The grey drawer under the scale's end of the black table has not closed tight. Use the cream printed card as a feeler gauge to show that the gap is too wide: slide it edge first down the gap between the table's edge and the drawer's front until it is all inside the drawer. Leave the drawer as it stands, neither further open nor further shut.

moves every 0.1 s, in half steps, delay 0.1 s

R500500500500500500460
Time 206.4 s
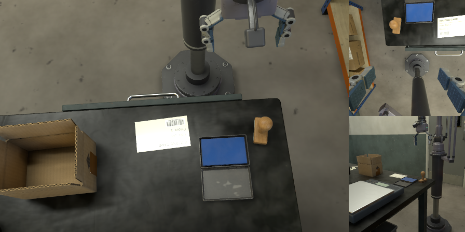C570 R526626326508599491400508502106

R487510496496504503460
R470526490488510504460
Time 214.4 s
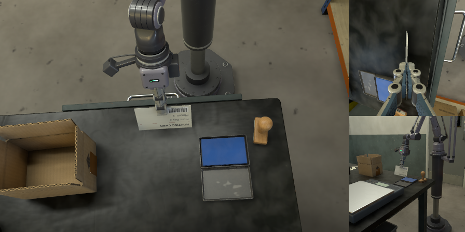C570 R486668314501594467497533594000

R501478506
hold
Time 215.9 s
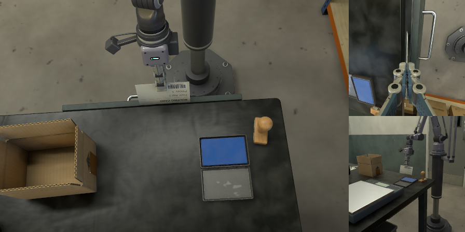C570 R485672331500596474497526596000

R501536494
R499532496
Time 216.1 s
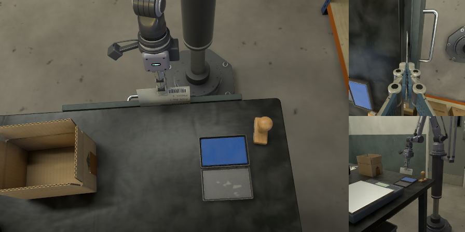C570 R485676330500597474497526596000

R499528496
R499522496
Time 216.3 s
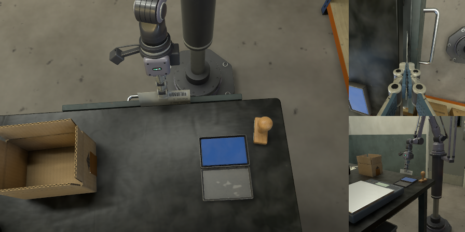C570 R485680330500597474497526596000

R501516496
hold
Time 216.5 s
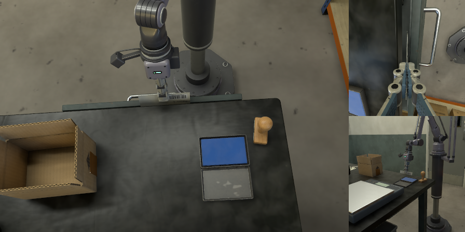C570 R485683329500597474497526596000

hold
hold
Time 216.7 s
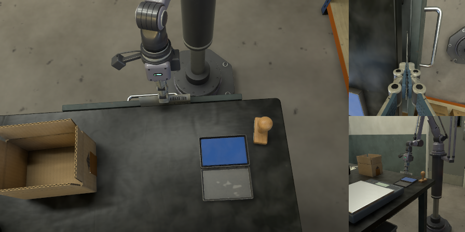C570 R485684329500597474497526597000

R498500502500500500510
R499498504500500500504
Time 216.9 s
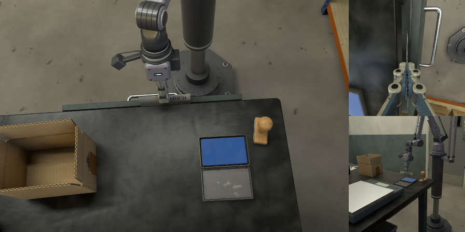C570 R485684329500597474497526597000

R499488506
R501476506500500500514
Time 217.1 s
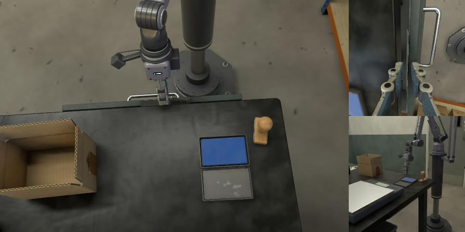C570 R485683330501597474497526597013

R500456510
R500438514500500500540
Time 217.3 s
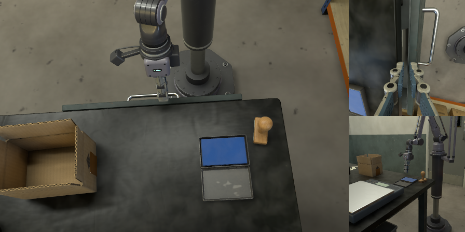C570 R485680330501597474497526597013

R499428518500500500539
R499428516
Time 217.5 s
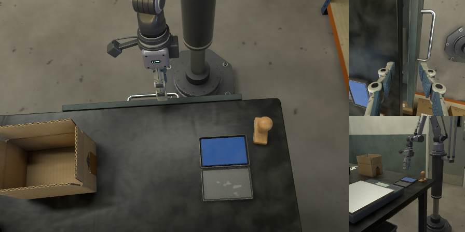C570 R485673332501597474497526597058

R500444512
R501462508
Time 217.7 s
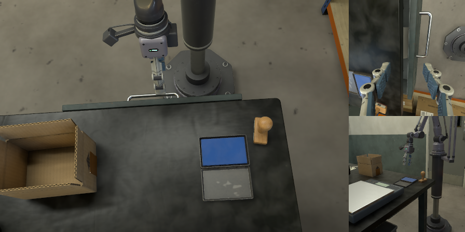C570 R485665334501597475497525597060

R500480502
hold
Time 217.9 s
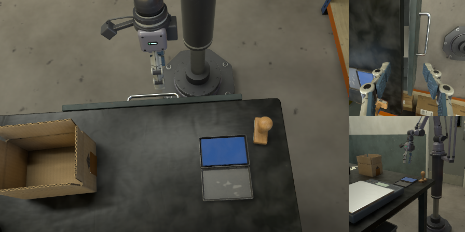C570 R485662335501597475497525597060

R500500500
hold
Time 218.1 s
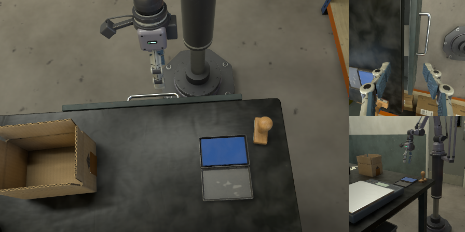C570 R485662334501597474497526597060

hold
hold
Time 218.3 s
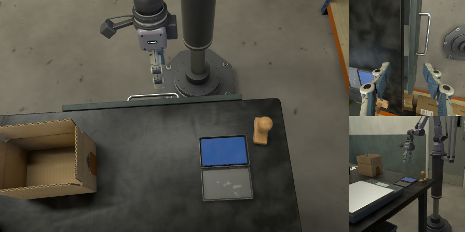C570 R485662334501597474497526597060

hold
hold
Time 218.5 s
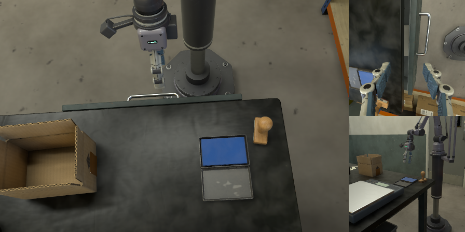C570 R485662334501597474497526597060

hold
hold
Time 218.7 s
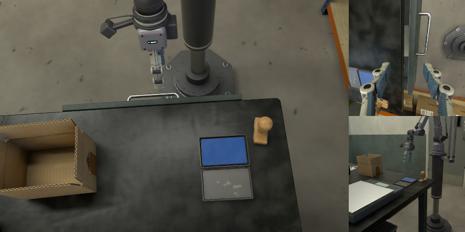C570 R485662334501597474497526597060

hold
hold
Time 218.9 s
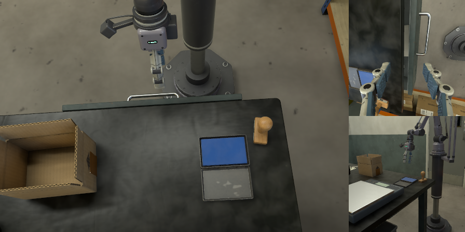C570 R485662334501597474497526597060

hold
hold
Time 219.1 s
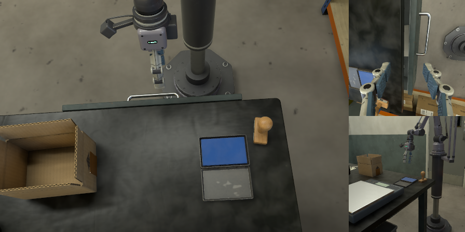C570 R485662334501597474497526597060

hold
hold
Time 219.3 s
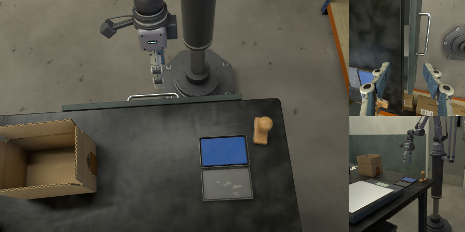C570 R485662334501597474497526597060

hold
hold
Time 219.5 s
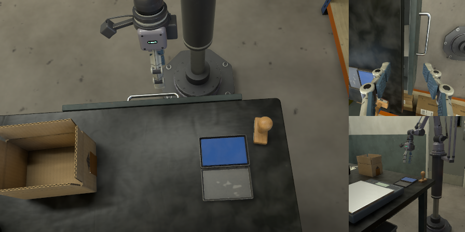C570 R485662334501597474497526597060

done
